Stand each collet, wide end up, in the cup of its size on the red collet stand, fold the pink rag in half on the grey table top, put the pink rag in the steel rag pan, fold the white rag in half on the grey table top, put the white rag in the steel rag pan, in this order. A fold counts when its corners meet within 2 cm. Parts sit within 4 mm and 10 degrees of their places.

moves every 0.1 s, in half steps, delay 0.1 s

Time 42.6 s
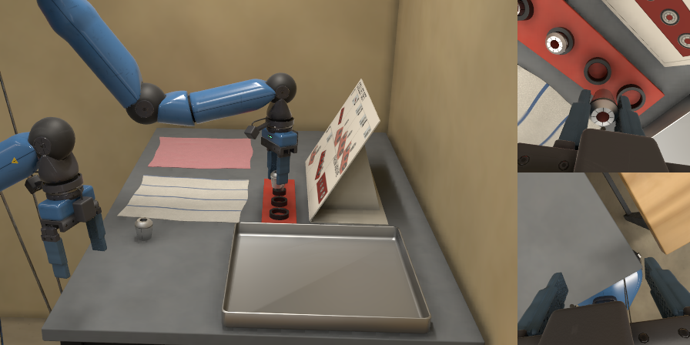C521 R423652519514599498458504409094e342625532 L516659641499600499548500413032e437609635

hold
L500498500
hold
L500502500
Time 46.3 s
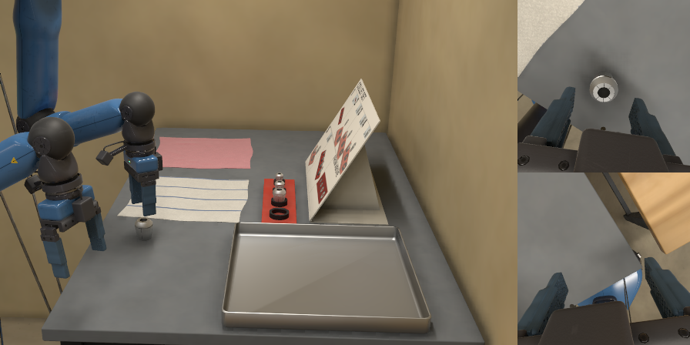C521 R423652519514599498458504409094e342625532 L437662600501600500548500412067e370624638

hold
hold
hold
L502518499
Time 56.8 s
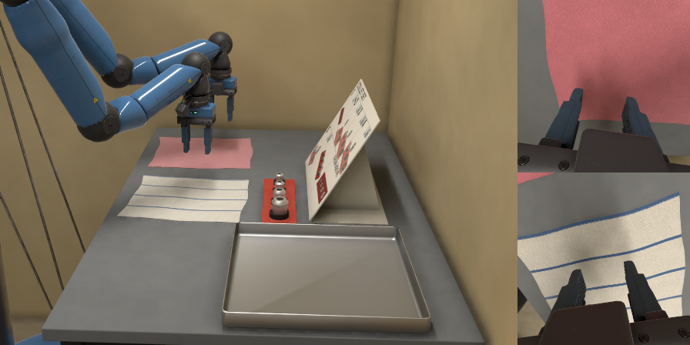C521 R461656684500600501599500486048e410616625 L472655758500600501401500514049e403610722

B512528551
B509521540
B505511523
hold
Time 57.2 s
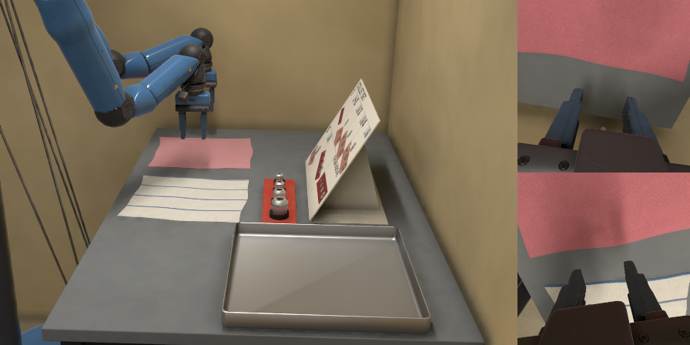C521 R455657716500600499600500500048e414616647 L455658791500600499400500500049e392610742

hold
hold
hold
hold
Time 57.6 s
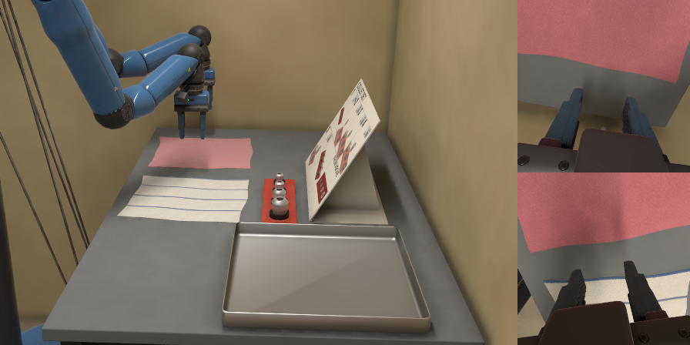C521 R456656712500600500600500500048e414616648 L455655787500600501400500500049e391610742

hold
hold
hold
hold
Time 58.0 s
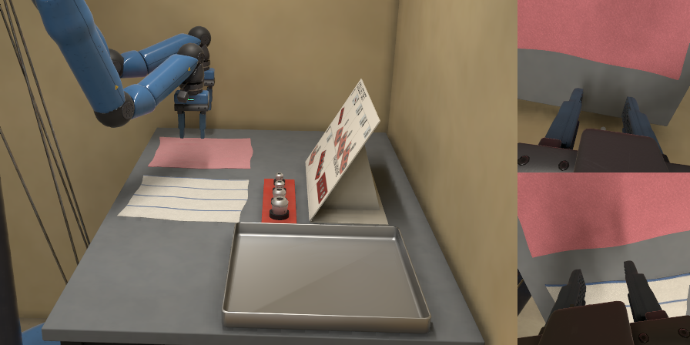C521 R455656714500600500600500500048e414616648 L455656789500600500400500500049e391610743

hold
R505520505 L504520493
R511544507 L510542484
R517564506 L515564473
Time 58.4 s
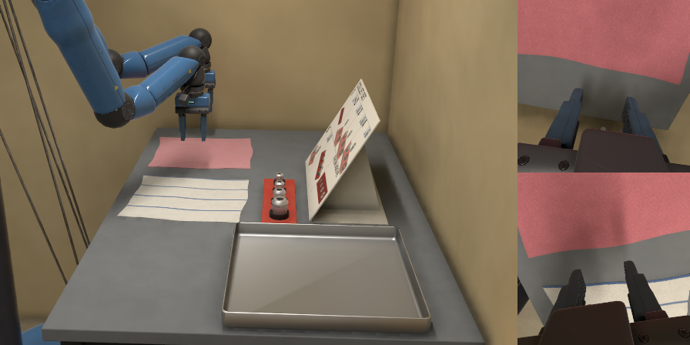C521 R456659714500600500600500500048e414616648 L456659787500600500400500500049e391610742

R519576505 L519576463
R516574502 L515572471
R508560500 L508560485
R502544500 L501546496
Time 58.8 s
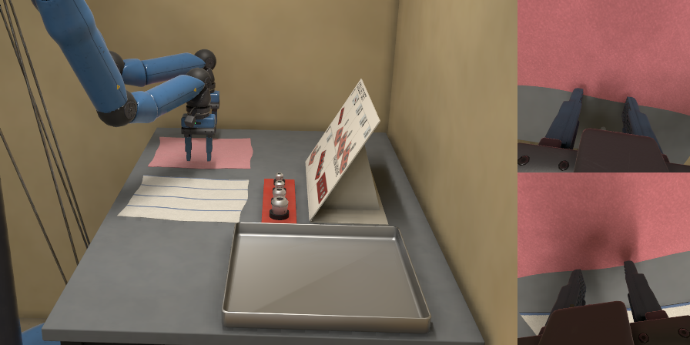C521 R460675715500600499600500500048e415615649 L459675781499600500400499500049e392611739

R500530502500500498492 L500530500500500498491
R500514500 L500514502
R499508498500500500490 L500508502500500500490
R500508500500500502490
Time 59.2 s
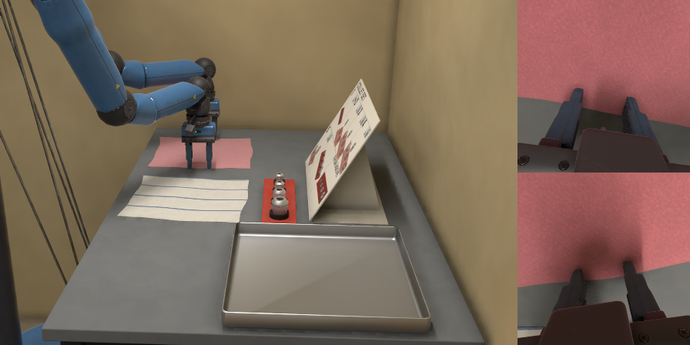C521 R460680715500600500600500500039e416615649 L459680781501600500400501500049e392611739

R502508500500500500490 L500506500
R502508500500500500490 L500506500500500500490
R500508498500500500490 L500508502500500500490
R500508498498500500490 L498506501498500500490
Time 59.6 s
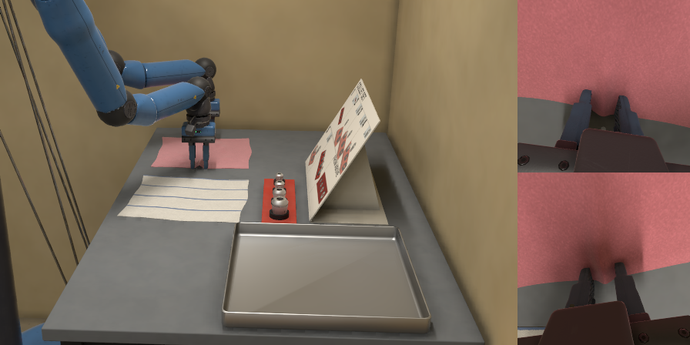C521 R460680715500600501600500500021e416615649 L460680781500600501400500500030e392611739

R500508500498500500490 L498506500498500500490
R500508498 L500508500500500502490
R500508498500500500495 L500508502
R500508498498500501495
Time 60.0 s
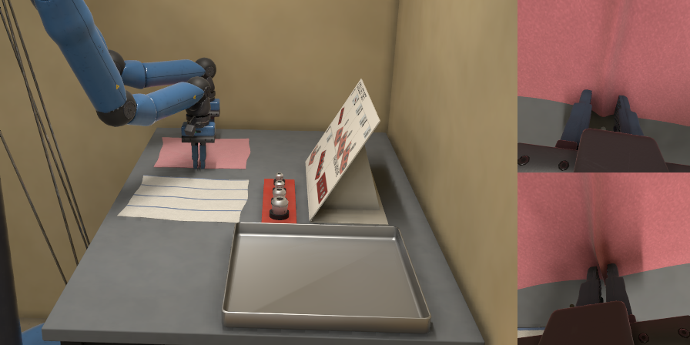C521 R460680715500600501600500500004e416615649 L460680781500600500400500500030e392611739

R500508498498500501500 L500506500500500500500
hold
L500506502
L500506502500500500490
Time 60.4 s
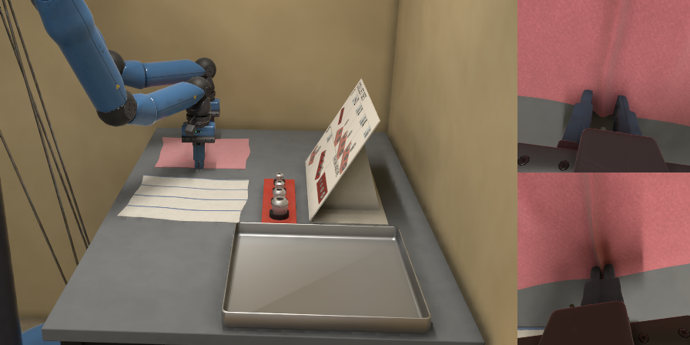C521 R460680715500600500600500500003e416615649 L460680781500600500400500500021e392611739

L500506502500500500490
L500506502500500500491
L500506502500500500495
hold
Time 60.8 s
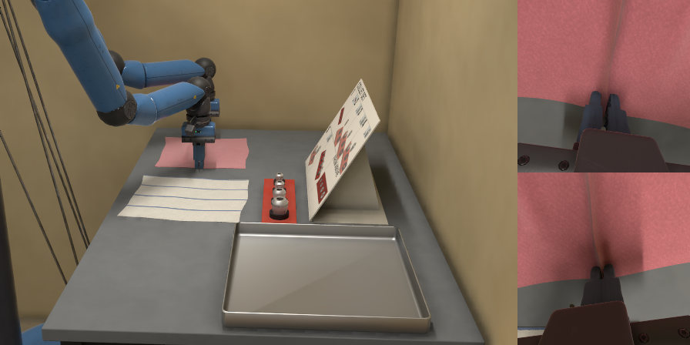C521 R460680715500600500600500500003e416615649 L460680781501600500400501500003e392611739

hold
hold
R509486496 L506486499
R517462496 L516462500
R529434499 L530432503
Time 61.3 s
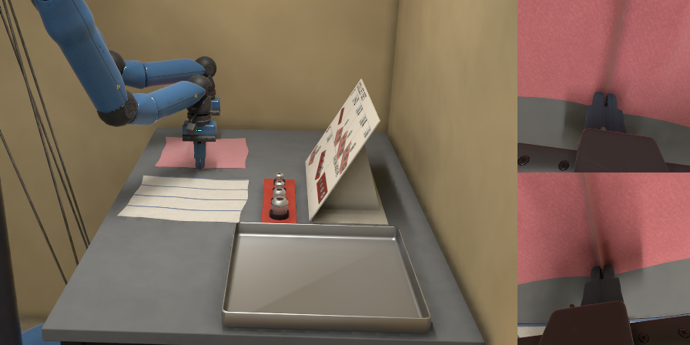C521 R461677715500600500600500500003e416615649 L461678781500600500400500500003e392611739

R539416499 L539414501
R554412499 L553410500
R567418495 L568418500
R581430499 L580428501500500500500
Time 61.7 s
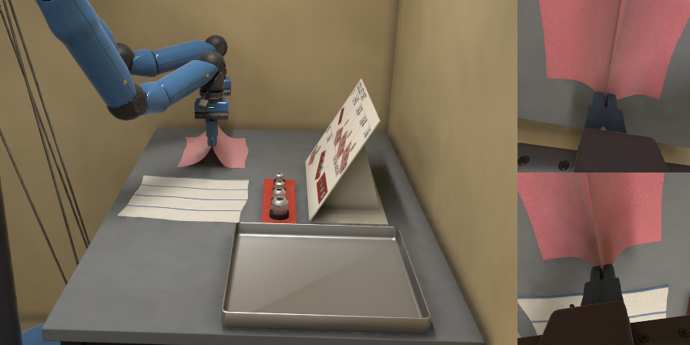C521 R471659715500600500600500500003e421612652 L471660781501600500400501500003e399606741

R589442499 L588438501500500498500
R589446499 L590444501
R581450499 L582450499500500498500
R562462498 L564458501
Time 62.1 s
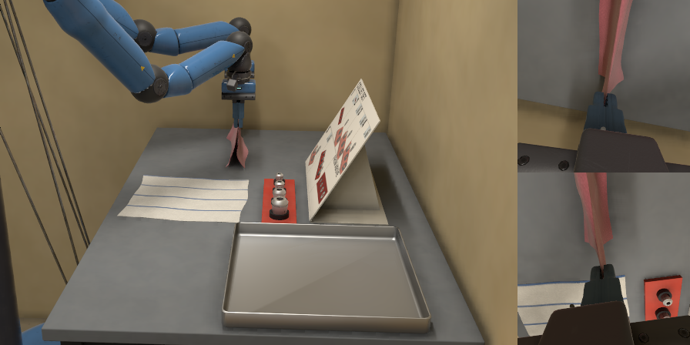C521 R491646715499600500600501500003e434603658 L490647781501600500400501500003e415589746

R542474498 L541470502503500497500
R519486498 L520484501
hold
hold
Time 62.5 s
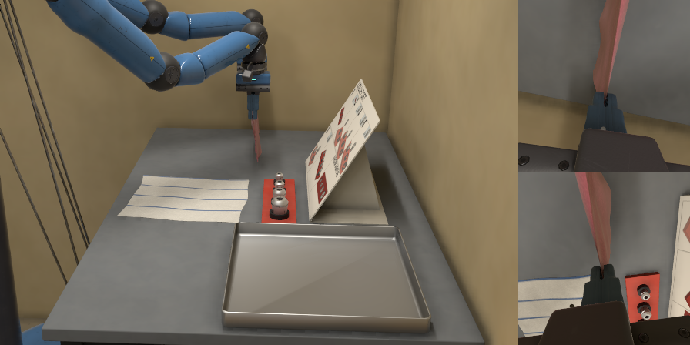C521 R499641714500600500600500500003e442596660 L498641781502600501400502500003e424575747

L500502502500500500500
L500500502
hold
hold
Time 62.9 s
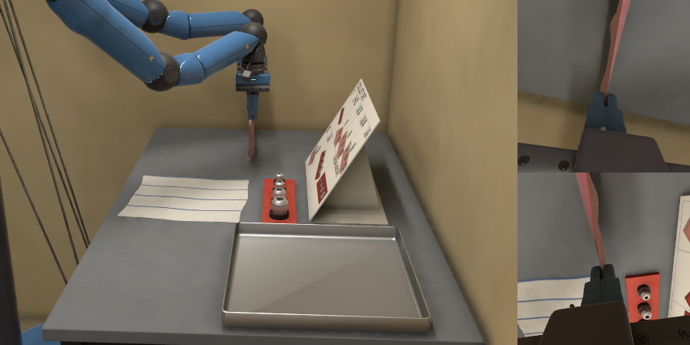C521 R498641715500600500600500500003e441596660 L498641781502600501400502500003e424575747

hold
hold
hold
hold
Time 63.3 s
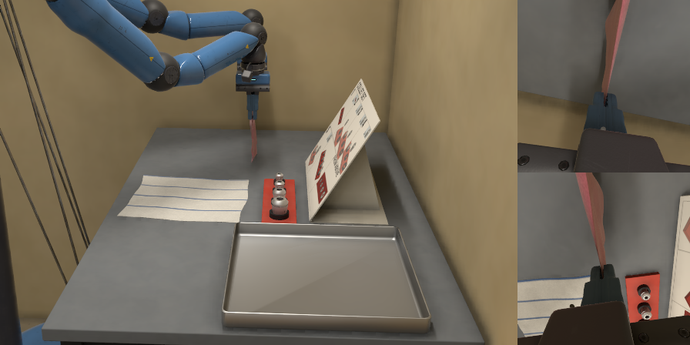C521 R498641715500600500600500500003e441596660 L498641781502600501400502500003e424575747

hold
hold
hold
hold
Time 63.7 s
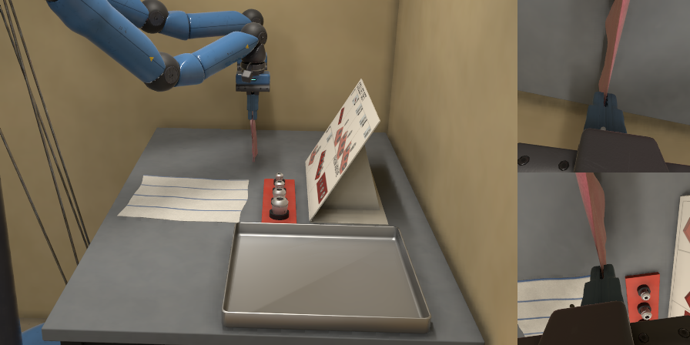C521 R499641715500600500600500500003e441596660 L498641781502600501400502500003e424575747

hold
hold
hold
hold
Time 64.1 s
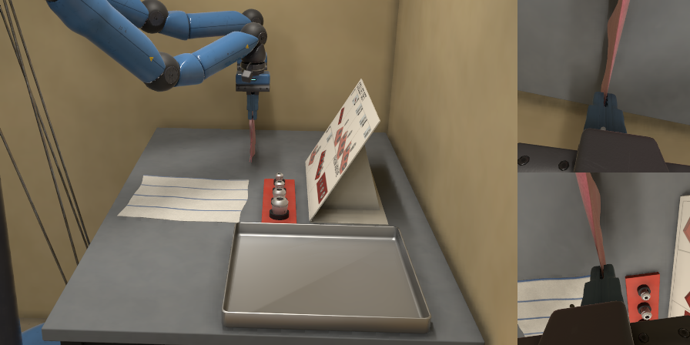C521 R498641715500600500600500500003e441596660 L498641781502600501400502500003e424575747

hold
hold
hold
hold
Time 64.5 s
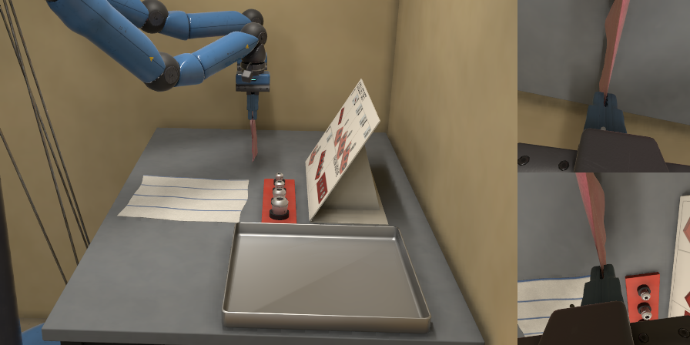C521 R498641715500600500600500500003e441596660 L498641781502600501400502500003e424575747

hold
hold
hold
hold
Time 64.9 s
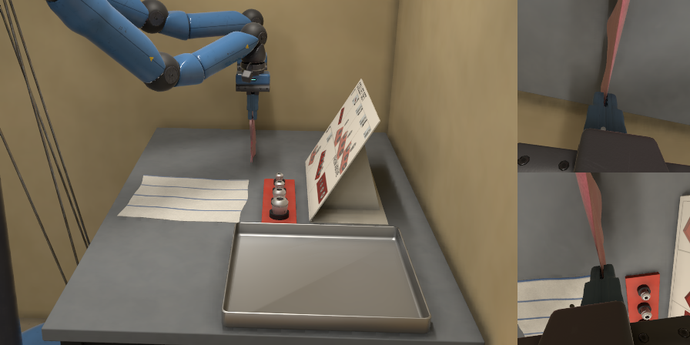C521 R498641715500600500600500500003e441596660 L498641781502600501400502500003e424575747

hold
hold
hold
R478510499 L479510503500500502500
R453520499 L454522503499500504500
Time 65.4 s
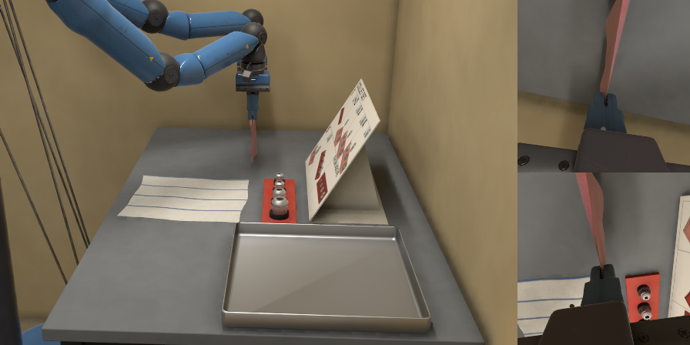C521 R498641715500600500600500500003e441596660 L498641781502600501400502500003e424575747

R430526500 L429530504499500504500
R416530500 L413530502
R410534499 L407534502
R410538499 L409538501
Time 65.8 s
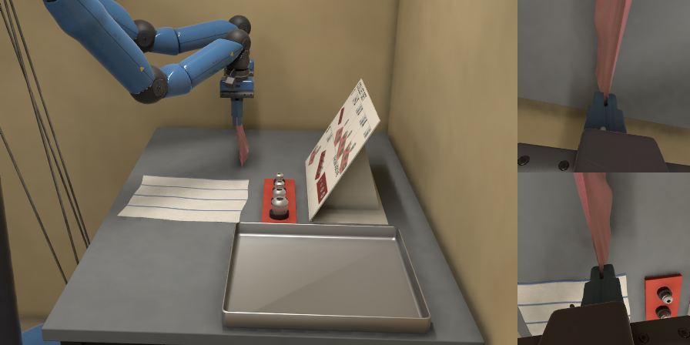C521 R485647715500600500600500500003e432604657 L484647782500600500400500500003e413592745

R418548499 L418548501
R428560499 L428560501
R438574500 L440574502
R447580498 L448580502
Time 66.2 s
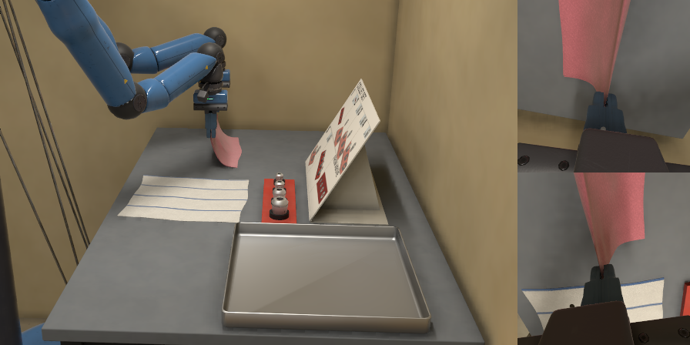C521 R467658715500600500600500500003e420613651 L466658782501600500400501500003e398607741

R451574499 L452572501
R453562499 L454560501
R459548498 L459548500
R466538496500500500525 L467534500500500500525
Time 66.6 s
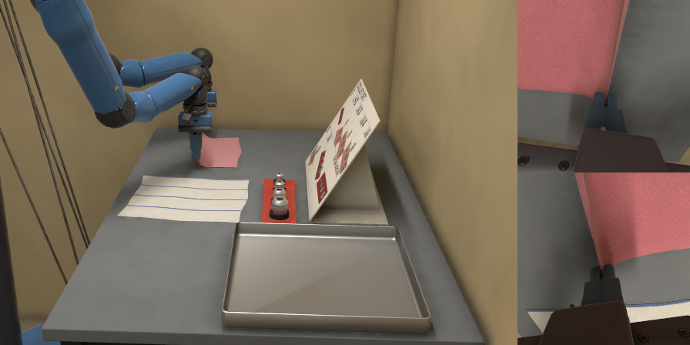C521 R456673715500600500600500500003e414616647 L456674782500600500400500500003e389613738

R480520497 L481518502
hold
L500500500502500500500
hold
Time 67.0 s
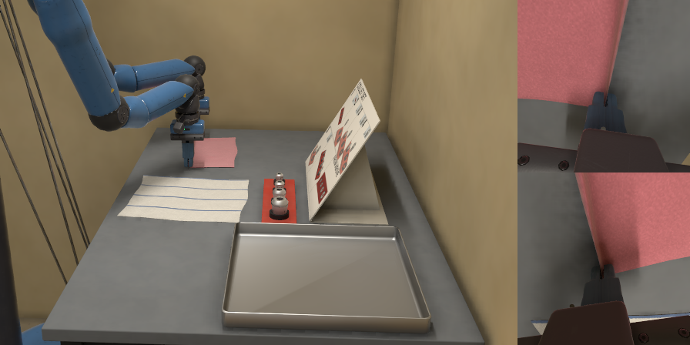C521 R452678715500600500600500500003e411618646 L451679782500600499400500500003e385615737

hold
hold
hold
hold
hold
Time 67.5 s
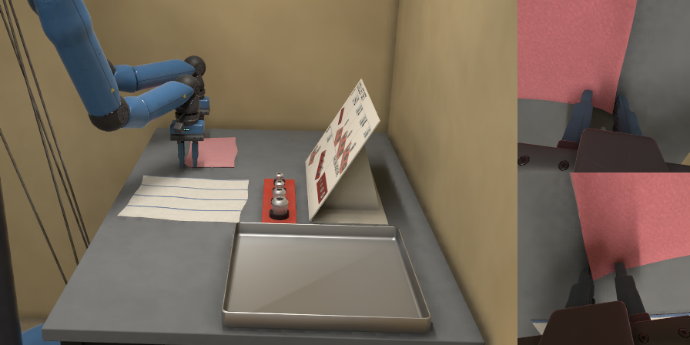C521 R452678715500600500600500500028e411618646 L451678782500600500400500500028e385615737

hold
R500482500499500494500 L500480500499500494500
R498460500501500488500 L498460500499500487500
R487444495500500482500 L489444504500500482500
R477438492499500477500 L480436507501500478500
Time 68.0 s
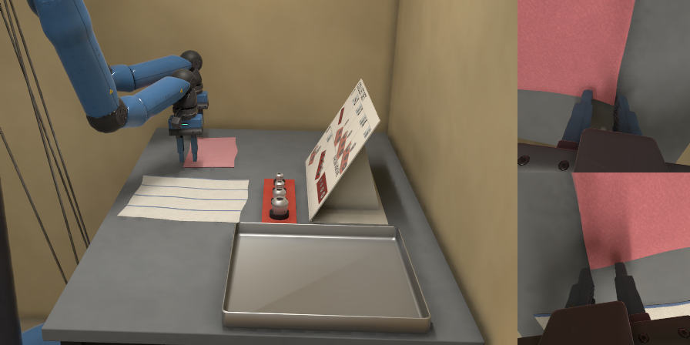C521 R452673714506600500600494500028e410618645 L451673782507600500400507500028e383616736

R476450490500502482500 L477446509500500482500
R481466491499502487500 L480466507499500487500
R491484496499500494500 L491486504
L498498501
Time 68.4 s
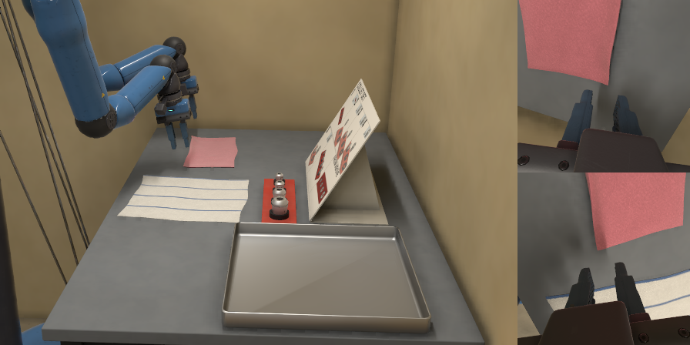C521 R447663713519598500598481500028e405620641 L446663783519598500402519500028e375619733

hold
L500500500
hold
hold
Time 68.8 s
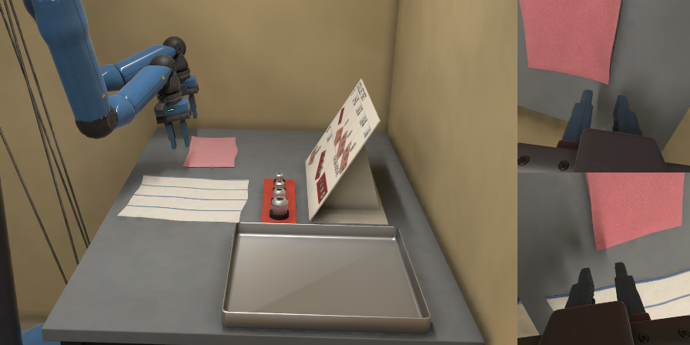C521 R447663713519598500598481500028e404621641 L447663783519598500402519500028e375620733

R498498501
L498500501
hold
hold
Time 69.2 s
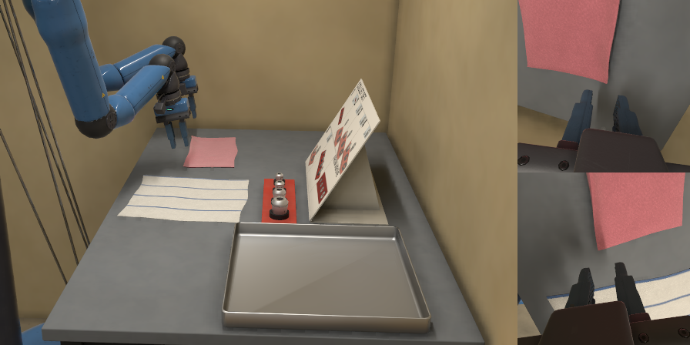C521 R447663713519598500598481500028e404621641 L446663784519598500402519500028e375620733

L500498500
hold
R501510502500500502500 L503510497500500502500
R506530510498500508500 L508530494500498508500
R510550517499500512500 L512550493499498512500
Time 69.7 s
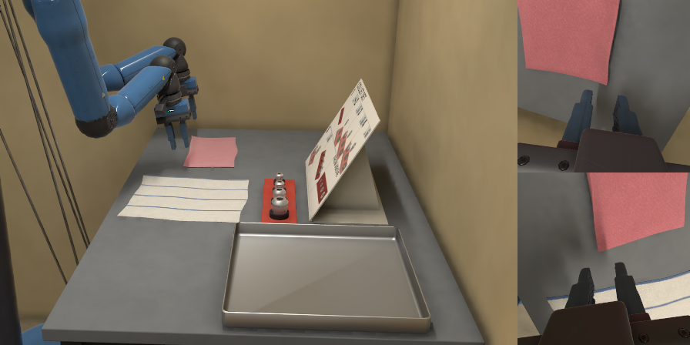C521 R447664713518598500598482500028e404620641 L446664783517598500402517500028e375619733

R512566519501498515500 L516564492499500512500
R511564513500498510500 L516562494500500508500
R507546506 L507546498501500504500
R502526500 L502524499
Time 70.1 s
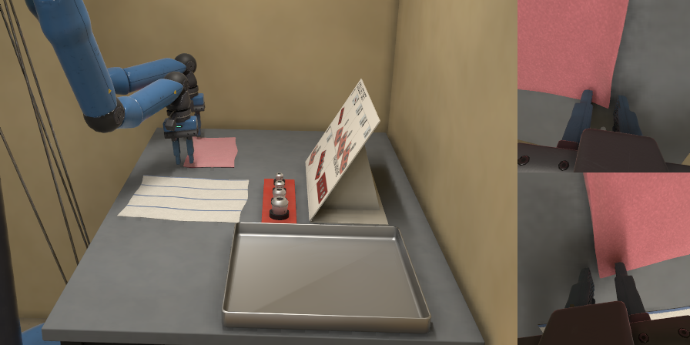C521 R449678717509600499600491501028e408618645 L450678782509600499400509499028e379618735

R499508498502500500500 L499508498
hold
hold
R500502498498500500472 L500502500500500500472
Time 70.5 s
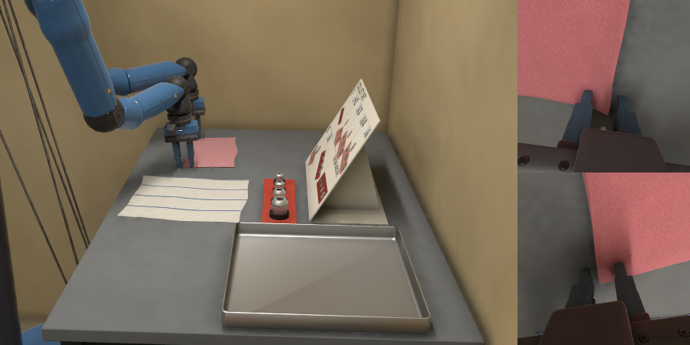C521 R449680717509600500600491501028e408618645 L450680782509600500400509499028e380618735

hold
hold
hold
hold
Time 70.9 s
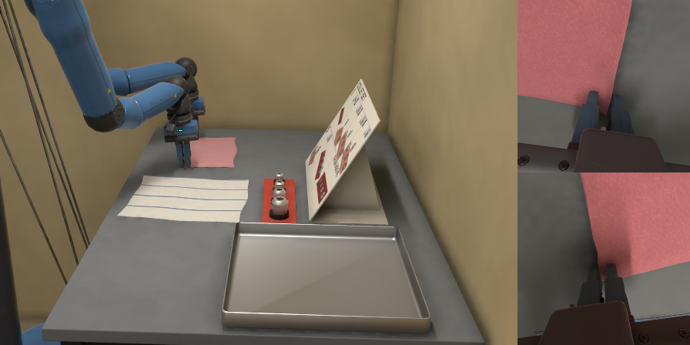C521 R449679717509600500600491501006e408618646 L450680782509600500400509499008e380618735

hold
hold
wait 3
R503488497501500504500 L504482501499500504500
R509462496502500507500 L510458502500500508500
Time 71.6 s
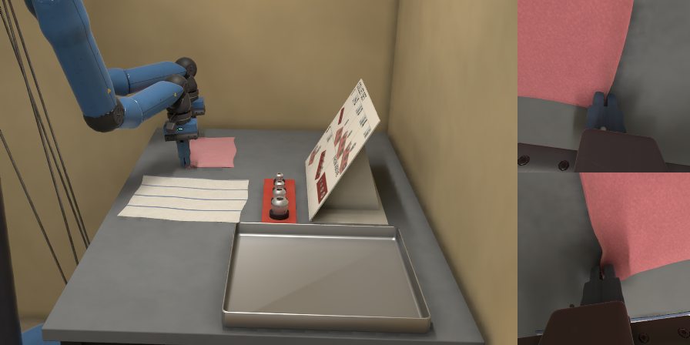C521 R450679717510600500600490501004e408618646 L450680782510600500400510499002e380618735

R516434500506500508500 L516432502499500512500
R522408503511498505500 L516414502499500512500
R526398502513494497500 L520406503503496503500
R528396503514490491500 L526404502508492492500
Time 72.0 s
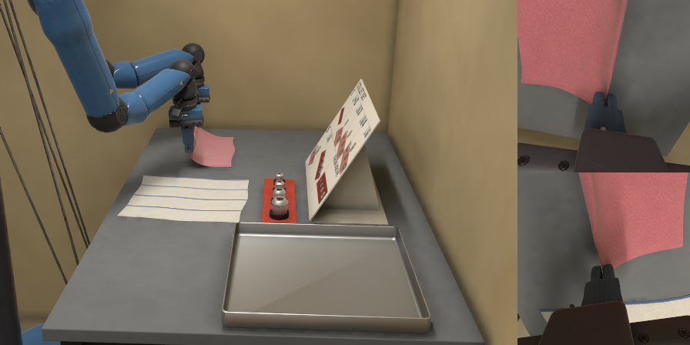C521 R453665717506600506600494501002e410618645 L452666782502600500400502499002e385615737

R528394503513490489500 L528402503508490485500
R531396499511490488500 L528402503508490485500
R544406488512490486500 L532406495508490485500
R556420472512490486500 L537412484506488483500
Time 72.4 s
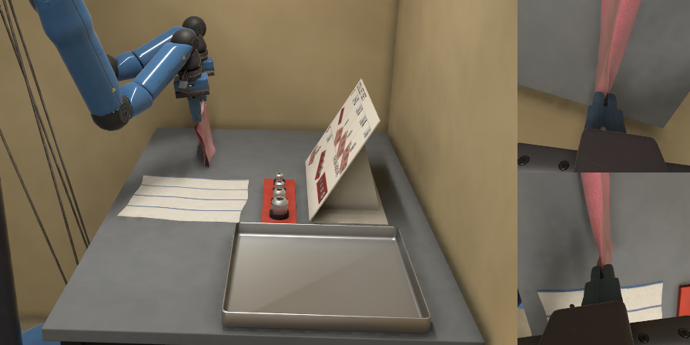C521 R460641717512598517599486507002e413617646 L458644783511599507401511493002e389613738

R568448448507490487500 L544430461504488482500
R575474429499490487500 L550452438502488484500
R576490422495492488500 L551474424499490487500
R577496420493492488500 L549490415496490493500
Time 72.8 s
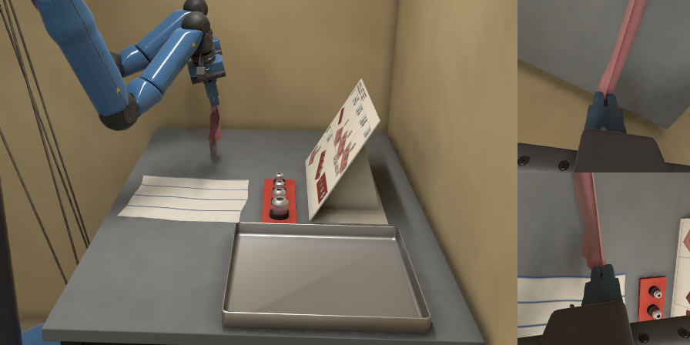C521 R474629708520595524596476514002e418617643 L468629774522597511404524485002e393611736

R577498420490492489500 L548496413492490498500
R577498420490494491500 L546498412492490500500
R576498422489494493500 L546498412491490502500
R574496421489492495500 L546498410491492504500
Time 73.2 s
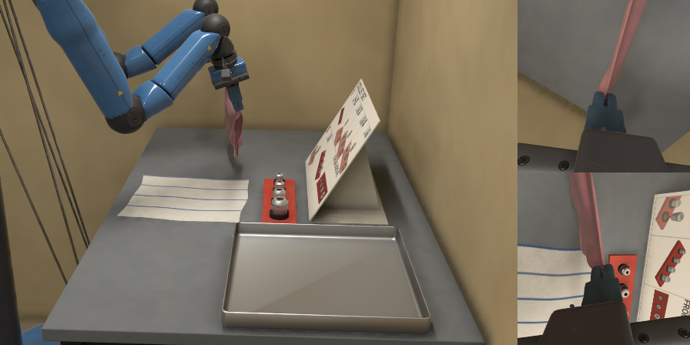C521 R491628690525595520593470521002e424616638 L479627755524597508406525476002e399610729

R574496421488492497500 L546498410491492504500
R574496421488492497500 L544496410491490504500
R572496425488492499500 L541496413492490506500
R566496430489492502500 L537498423494492509500
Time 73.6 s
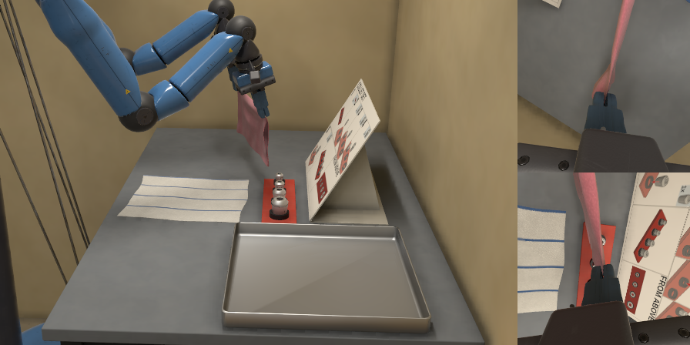C521 R509627673526595514591471530002e432614634 L489626735521598503407521468002e407605722

R550496444491494502500 L529498439494494507500
R534496463493496502500 L520498460497496505500
R514498483 L509498481
R503498497 L499498496
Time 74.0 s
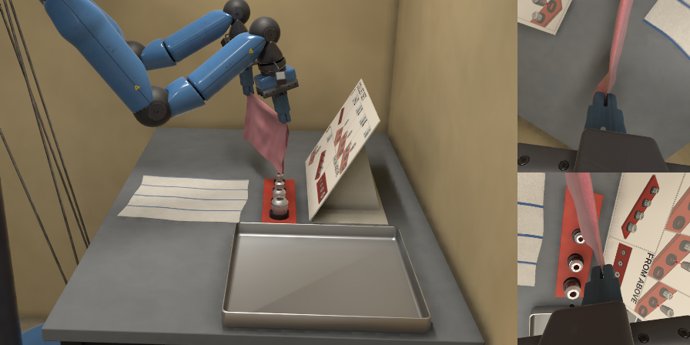C521 R520627660524597509590475536002e441609632 L496626721515599501408514463002e414599717

hold
hold
hold
hold
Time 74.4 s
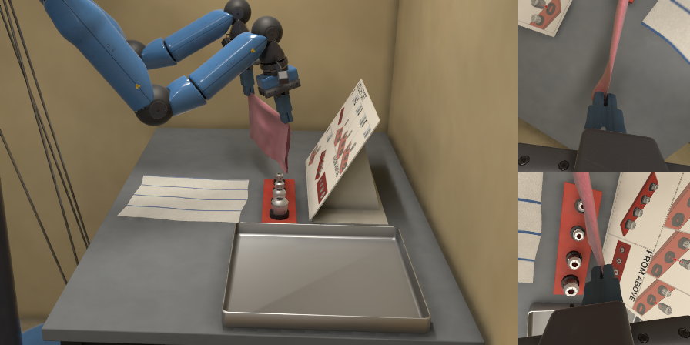C521 R521627660524597508590475536002e441609632 L496625720515599500408514463002e414599716

R502500499 L502500500
L504500501
R500500500
hold
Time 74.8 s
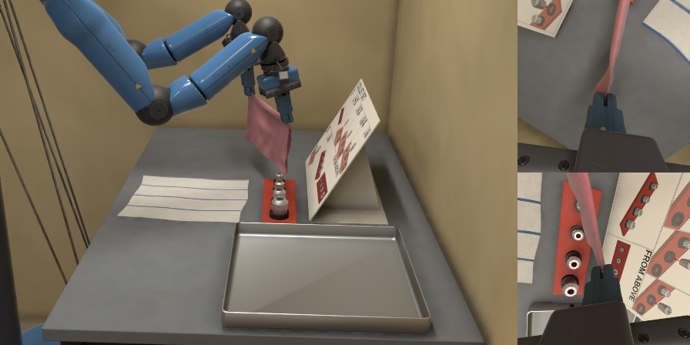C521 R521627660524597508590475536002e442609632 L497626720515599500408514463002e415599716

hold
hold
hold
hold
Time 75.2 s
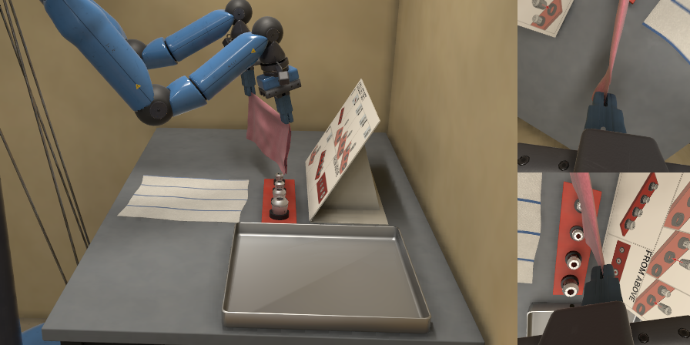C521 R521627660524597508590475536002e441609632 L497626720515599500408514463002e415599717

hold
hold
hold
hold
